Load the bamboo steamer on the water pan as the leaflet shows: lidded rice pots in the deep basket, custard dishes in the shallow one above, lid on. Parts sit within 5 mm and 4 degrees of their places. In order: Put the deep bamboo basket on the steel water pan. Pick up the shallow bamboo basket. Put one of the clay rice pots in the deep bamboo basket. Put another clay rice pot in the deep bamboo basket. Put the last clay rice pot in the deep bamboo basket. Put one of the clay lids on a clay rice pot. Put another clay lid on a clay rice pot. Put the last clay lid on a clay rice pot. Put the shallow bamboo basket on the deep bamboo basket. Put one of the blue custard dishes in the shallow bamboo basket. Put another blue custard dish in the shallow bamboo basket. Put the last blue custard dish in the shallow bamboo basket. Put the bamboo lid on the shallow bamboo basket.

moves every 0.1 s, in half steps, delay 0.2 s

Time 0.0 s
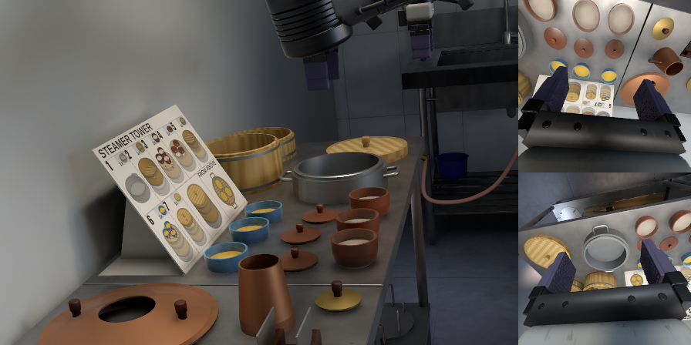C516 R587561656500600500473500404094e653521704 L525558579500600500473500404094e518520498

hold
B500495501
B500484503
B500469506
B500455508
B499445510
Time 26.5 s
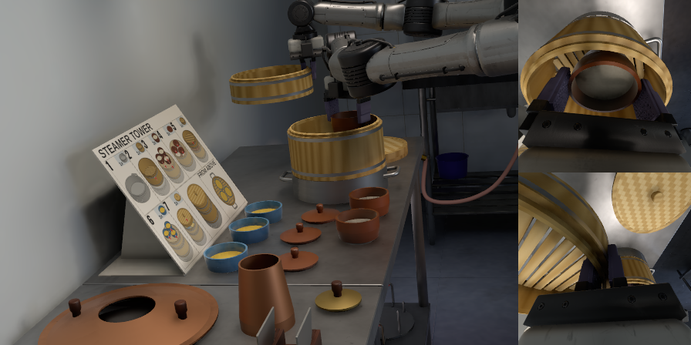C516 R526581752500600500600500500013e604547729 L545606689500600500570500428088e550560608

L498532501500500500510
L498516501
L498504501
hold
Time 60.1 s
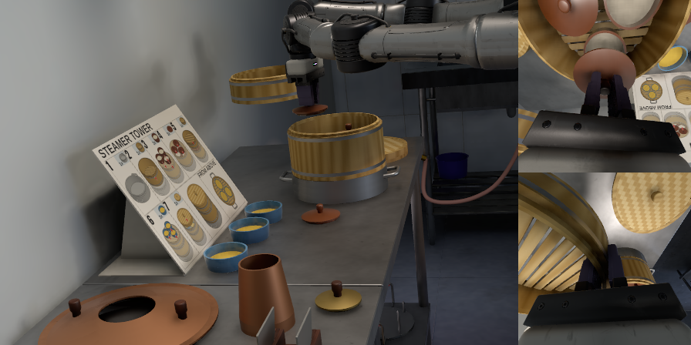C516 R526581752500600500600500500013e604547729 L521589684500600500447500415015e546546606

L500572500
L498552501
L498534501500500500515
L498516501
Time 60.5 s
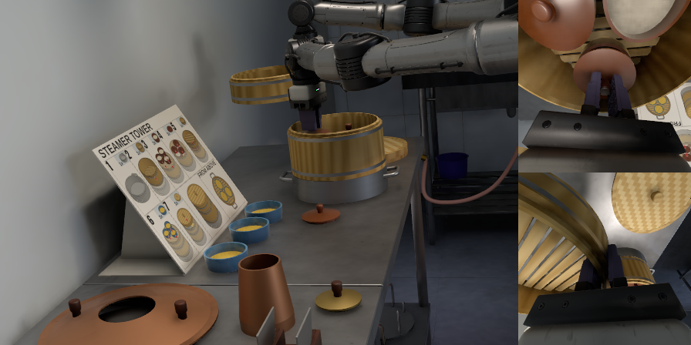C516 R526581752500600500600500500013e604547729 L521604684500600500447500415015e547555606

hold
hold
hold
L500500500
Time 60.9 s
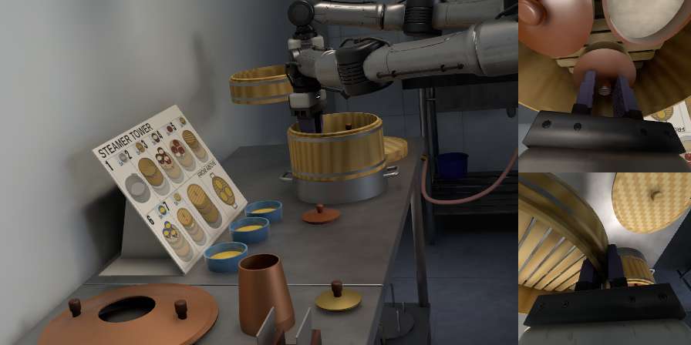C516 R526581752500600500600500500013e604547729 L521606684500600500447500415030e548556607

hold
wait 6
L497468499
L499436496500500500503e487462492
L497420484e473454475
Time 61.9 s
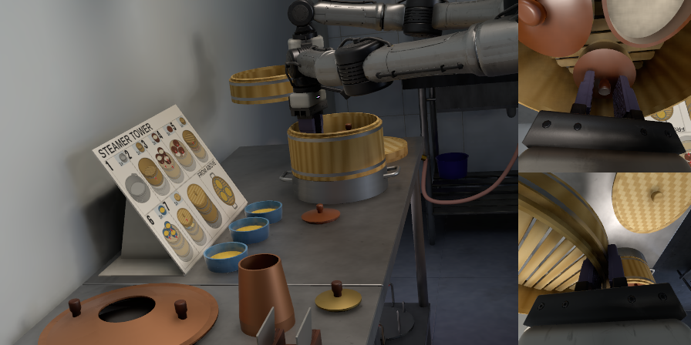C516 R527581752500600500600500500013e604547729 L521604684500600500447500415030e547555606

L497428465500498500500e458460455
L497454434500494500500e438480421
L495482407500494500500
L495500394499494498500
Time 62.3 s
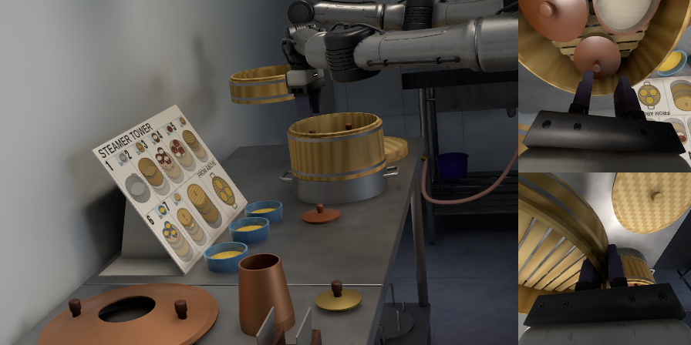C516 R526581752500600500600500500013e604547729 L521590677499600500449500414033e538547596

L495508394499494498500
L495512394
L493518397499496498500
L494534405497494499500
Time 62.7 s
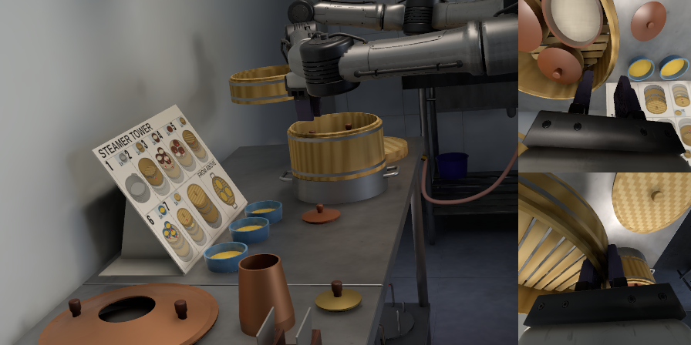C516 R526581752500600500600500500013e604547729 L520591654499600501452500412033e527550573

L495556415497494499500e484526415
L498578435499494498500
L497590453500494500500
L498598469500494500500
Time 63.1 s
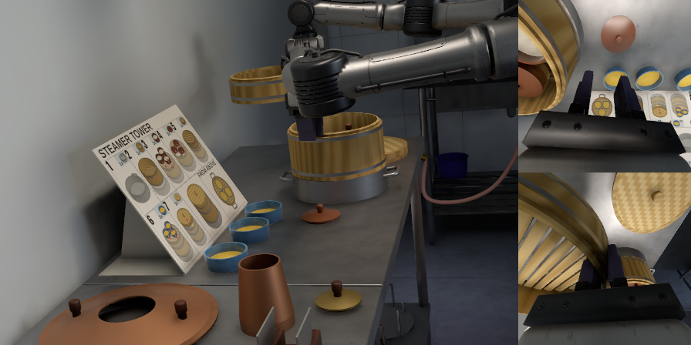C516 R526581752500600500600500500013e604547729 L519601637499600500456500410033e523556555

L499600479500494500500
L498590488
L499572490500498500500
L499540496
